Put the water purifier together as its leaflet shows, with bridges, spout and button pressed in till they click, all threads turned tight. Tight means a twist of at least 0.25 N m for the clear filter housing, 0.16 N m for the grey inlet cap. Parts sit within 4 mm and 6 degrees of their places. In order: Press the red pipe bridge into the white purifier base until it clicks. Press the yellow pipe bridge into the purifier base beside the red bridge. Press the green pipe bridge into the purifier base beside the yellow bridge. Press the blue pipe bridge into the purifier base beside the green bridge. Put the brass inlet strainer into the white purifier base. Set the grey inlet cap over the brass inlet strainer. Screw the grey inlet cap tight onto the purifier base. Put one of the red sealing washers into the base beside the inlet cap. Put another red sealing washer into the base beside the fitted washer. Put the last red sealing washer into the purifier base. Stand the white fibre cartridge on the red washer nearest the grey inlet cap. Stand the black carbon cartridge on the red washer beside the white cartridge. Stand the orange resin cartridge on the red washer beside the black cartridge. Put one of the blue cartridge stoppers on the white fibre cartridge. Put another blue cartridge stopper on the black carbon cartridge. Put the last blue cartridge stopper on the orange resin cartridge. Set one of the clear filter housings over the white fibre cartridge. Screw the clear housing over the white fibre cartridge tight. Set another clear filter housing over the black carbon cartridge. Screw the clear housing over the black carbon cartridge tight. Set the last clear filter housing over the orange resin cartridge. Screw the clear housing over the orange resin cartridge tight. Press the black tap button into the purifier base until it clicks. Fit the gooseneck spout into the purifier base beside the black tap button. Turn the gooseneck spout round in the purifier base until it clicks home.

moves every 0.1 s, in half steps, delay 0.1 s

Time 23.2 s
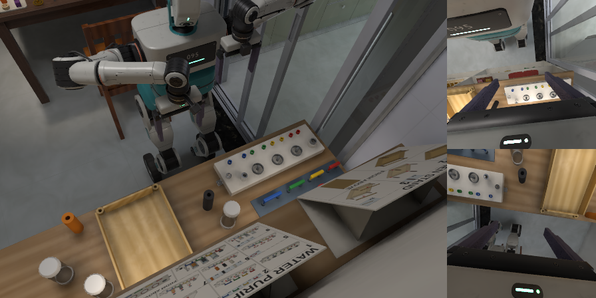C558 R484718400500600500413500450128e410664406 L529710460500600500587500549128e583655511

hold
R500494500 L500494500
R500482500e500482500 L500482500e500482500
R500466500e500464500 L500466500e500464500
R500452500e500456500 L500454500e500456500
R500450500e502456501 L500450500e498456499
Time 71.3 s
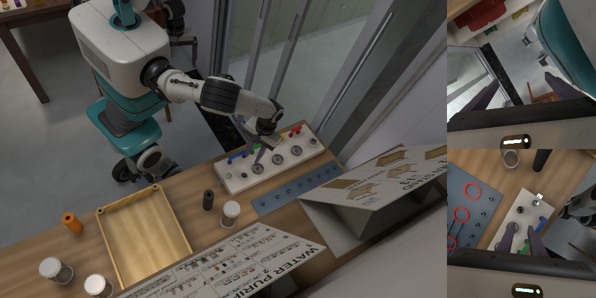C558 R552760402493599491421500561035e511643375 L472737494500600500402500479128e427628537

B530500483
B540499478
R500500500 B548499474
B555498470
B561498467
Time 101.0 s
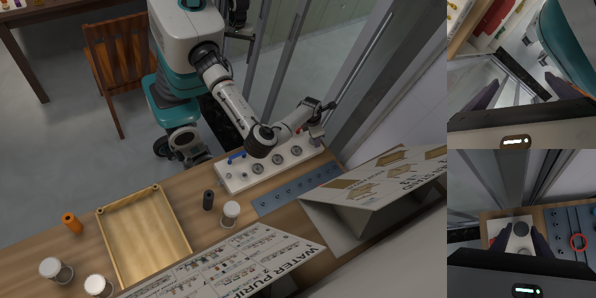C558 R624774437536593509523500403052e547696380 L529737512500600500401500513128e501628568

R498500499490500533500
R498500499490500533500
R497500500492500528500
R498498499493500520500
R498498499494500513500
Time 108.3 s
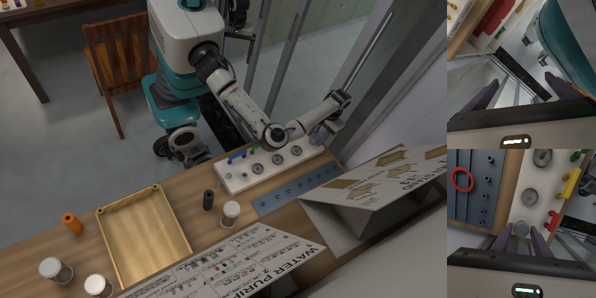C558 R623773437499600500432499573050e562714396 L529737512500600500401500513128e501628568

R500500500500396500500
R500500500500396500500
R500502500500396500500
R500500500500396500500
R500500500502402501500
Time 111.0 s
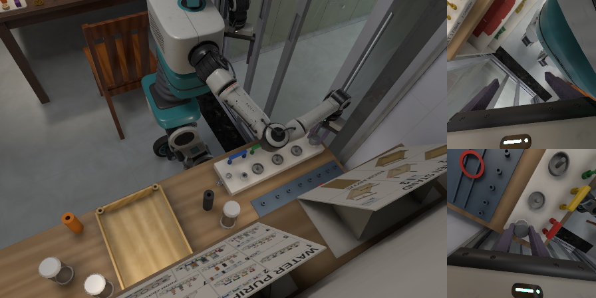C558 R623774437499600500428499570039e562714396 L529737512500600500401500513128e501628568

R502500501498606499500
R502500501500606500500
R502500501500606500500
R502500501498606499500
R502500501500604500500
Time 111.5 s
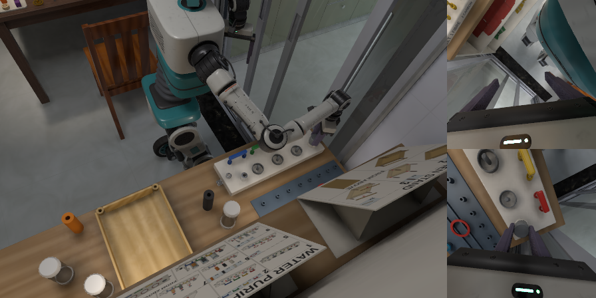C558 R623774437500600501519499598039e561716396 L529737512500600500401500513128e501628568

R502500501500604500500
R502500501500604500500
R502500501500604500500
R502500501500604500500
R502500501500606500500e500520513
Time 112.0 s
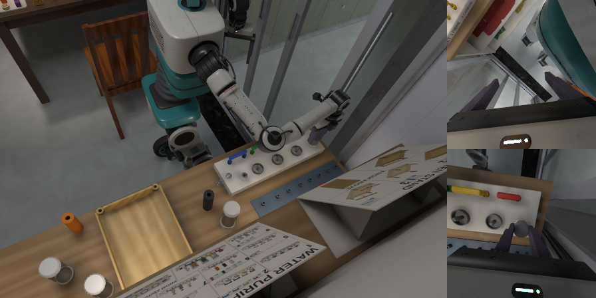C558 R623774437501600501592499539039e560719397 L529737512500600500401500513128e501628568

R502500501499606502500
R502500501499598502500
R502500501500584500500
R502500501500560500500
R502500501500528500500
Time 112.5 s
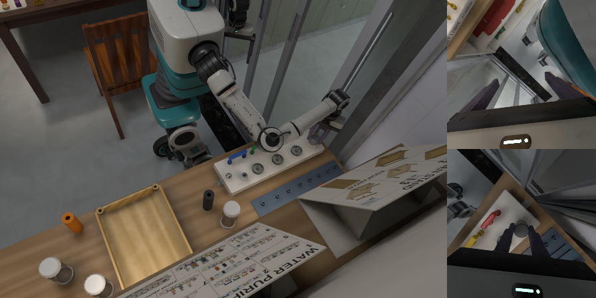C558 R623774437501600500587499450039e560723400 L529737512500600500401500513128e502628568

hold
hold
R502500501500500500511
hold
hold
hold
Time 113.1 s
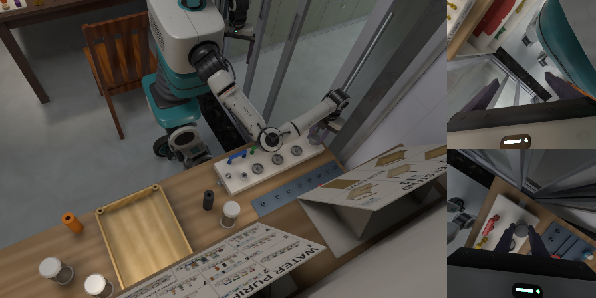C558 R623774437501600500580499439040e560724400 L529737512500600500401500513128e502628568

R501500498500494500500
R500500497500468500500
R498500499500438500500
R499500502500416500500
R500500500500402500500
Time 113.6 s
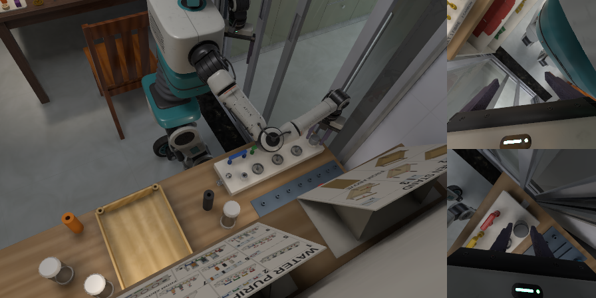C558 R624774437501600500592499460050e560723399 L529738512500600500401500513128e502628568

R500500500502398501500
R500500500500396500500
R500500500500396500500
R500498500500396500500
R500500500502396501500
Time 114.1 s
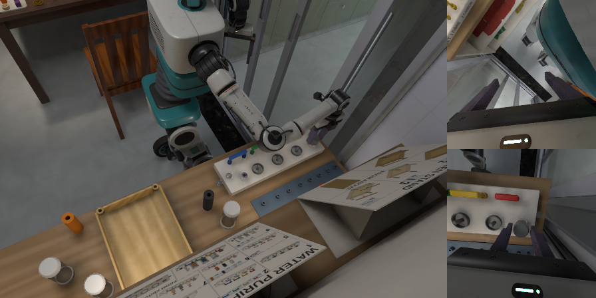C558 R623774437500600500586500552050e561718397 L529737512500600500401500513128e502628568

R500500500501396498500
R500500500501396498500
R500500500500396500500
R500500500500396500500
R500500500500396500500
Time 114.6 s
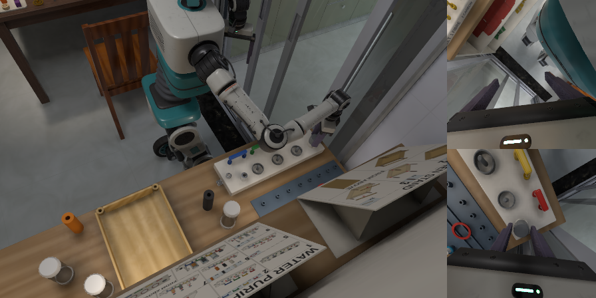C558 R623774437500600500504500600050e561715396 L529737512500600500401500513128e501628568

R500500500500396500500e502500501
R500500500500396500500
R500500500500396500500
R501498498500396500500
R500500500500394500500
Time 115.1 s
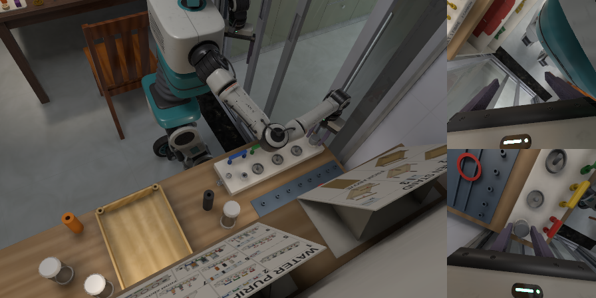C558 R623774437500600500419500559050e561714396 L529738512500600500401500513128e501628568

R500500500502394501500
R500500500502396501500
R500500500500398500500
R500500500500410500500
R500500500500426500500
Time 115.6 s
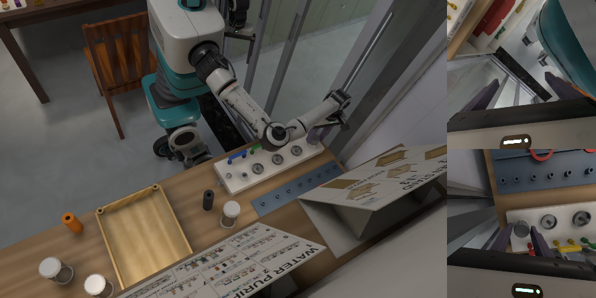C558 R623774437500600500406499465050e562712395 L529737512500600500401500513128e501628568

R500500500500456500500
R500500500
hold
R500500500500500500484
hold
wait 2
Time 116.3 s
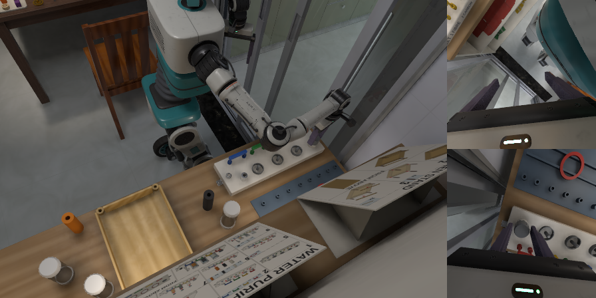C558 R623774437500600500424500434050e562711395 L529737512500600500401500513128e501628568

hold
hold
R502500501500506500500
R502500501500532500493
R502500501500560500504
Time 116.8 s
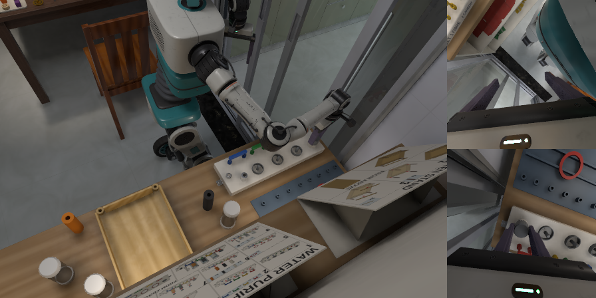C558 R623774437500600499423499436039e562711395 L529737512500600500401500513128e501628568

R502500501500584500500
R502500501500598500500
R502500501500604500500
R502500501500606500500
R502500501500606500500
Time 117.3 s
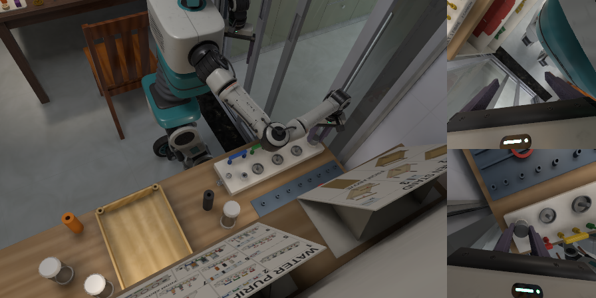C558 R623774437499600500400499508039e562712395 L529737512500600500401500513128e501628568

R502500501500606500500
R502500501500606500500
R502500501500604500500e500514506
R502500501500604500500
R502500501500606500500
